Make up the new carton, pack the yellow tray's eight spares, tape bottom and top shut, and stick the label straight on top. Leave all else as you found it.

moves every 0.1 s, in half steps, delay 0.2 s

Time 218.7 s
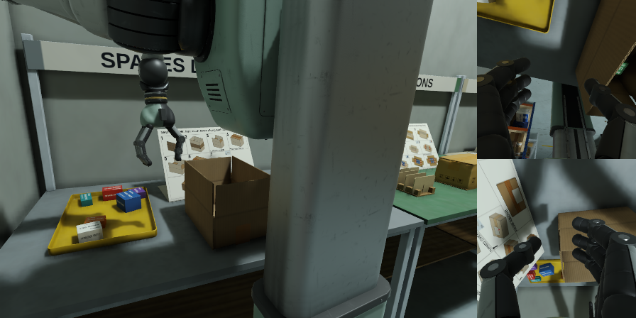C514 R520539499484598492545500411040t500471645i523528647m500528647r477528647e603462492 L442548425509599487583500556071t500546645i523458647m500458647r477458646e384452384

L423546487e484522456
L426556486
L430560487
L433562487
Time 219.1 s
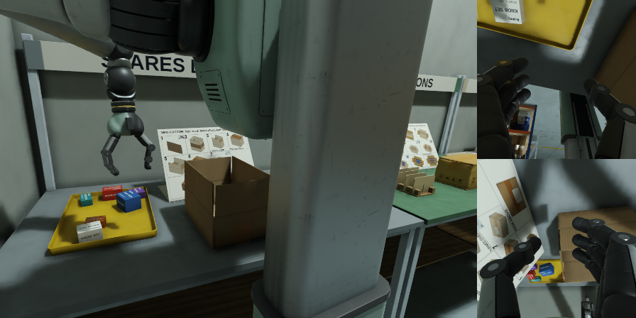C514 R520539499484598492545500411040t500471645i523528647m500528647r477528647e603462492 L423557422510599487582499557070t500545645i523457647m500457647r477457646e380458372

L432562488
L432562486
L433562487
L438560488e496538489
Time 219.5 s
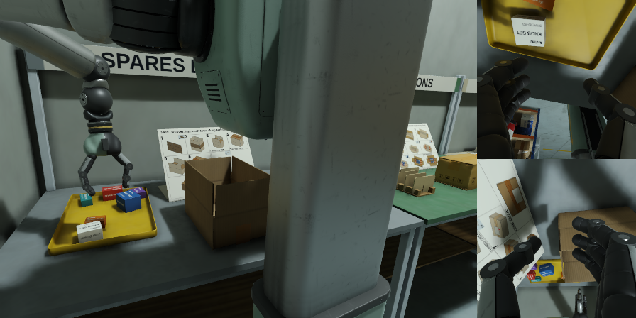C514 R520539499484598492545500411040t500471645i523528647m500528647r477528647e603462492 L407571419510599487582500557070t500545645i523457647m500457647r477457646e378465367

L462536492e496528492
L488510496e500508500
hold
hold
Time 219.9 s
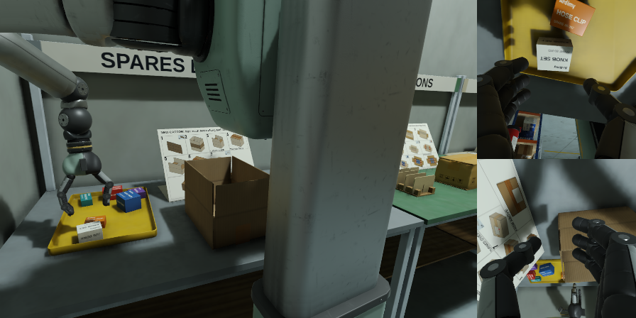C514 R519539499484598492545500411040t500471645i523528647m500528647r477528647e603462492 L397582417510599487582500557070t500545645i523457647m500457647r477457646e378470365

hold
hold
hold
L503498500
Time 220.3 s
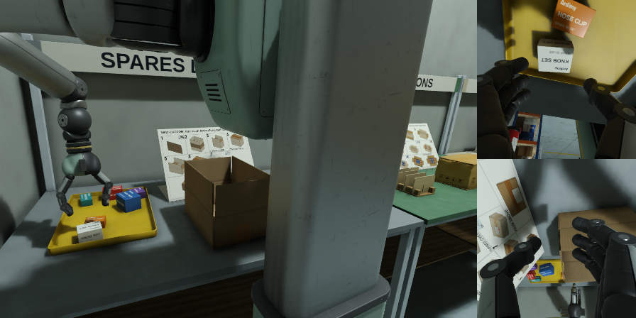C514 R520539499484598492545500411040t500471645i523528647m500528647r477528647e603462492 L397581417509599487582500557070t500545645i523457647m500457647r477457646e378470365

hold
hold
hold
L498530493
L495560491500498500500e501540511
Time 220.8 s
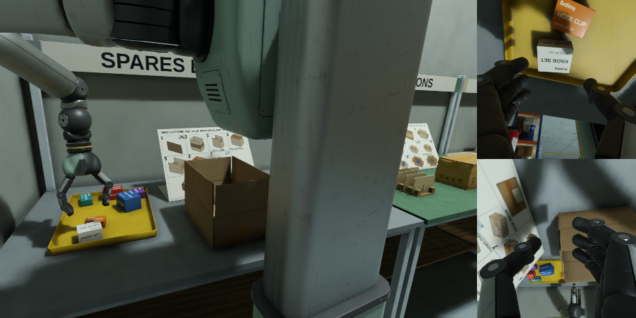C514 R520539499484598492545500411040t500471645i523528647m500528647r477528647e603462492 L397581417509599487582500557070t500545645i523457647m500457647r477457646e378470365

L496560492
L500548497
L501540498
L501536498
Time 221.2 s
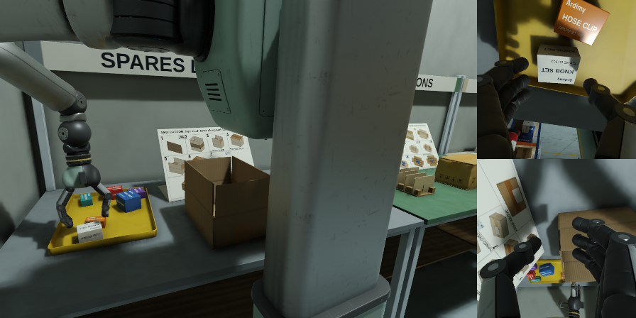C514 R520539499484598492545500411040t500471645i523528647m500528647r477528647e603462492 L396592416510599487582500558070t500545645i523457647m500457647r477457646e378477368

L501520498502500501500
hold
hold
Lt500498500i500502500m500502500r500502500
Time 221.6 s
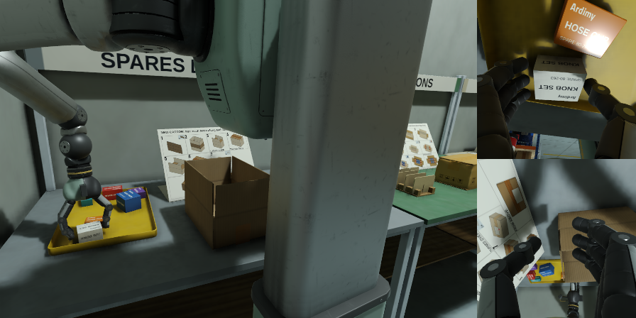C514 R520539499484598492545500411040t500471645i523528647m500528647r477528647e603462492 L396599416509599487582500558070t500545645i523457647m500457647r477457646e379479369

Lt500495500i500505500m500505500r500505500
Lt500491500i500509500m500509500r500509500
Lt500489500i500511500m500511500r500511500
Lt500488500i500512500m500512500r500512500
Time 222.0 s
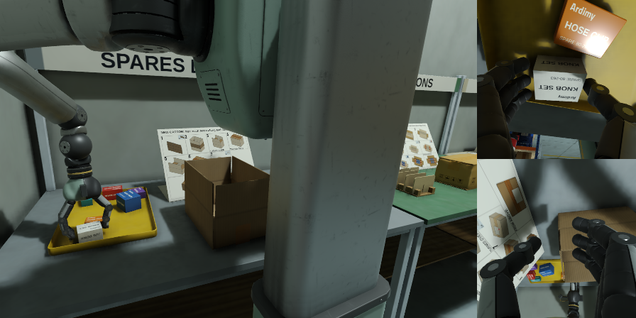C514 R520539499484598492545500411040t500471645i523528647m500528647r477528647e603462492 L396599416509599487582500558062t500541645i523461647m500461647r477461646e379479369

Lt500495500i500501500m500502500r500501500
Lt500482496i500506499m500506499r500506499
Lt500470491i500512497m500512497r500512497
Lt500468490i500515497m500515497r500515497
Lt500468490i500518496m500519496r500519496
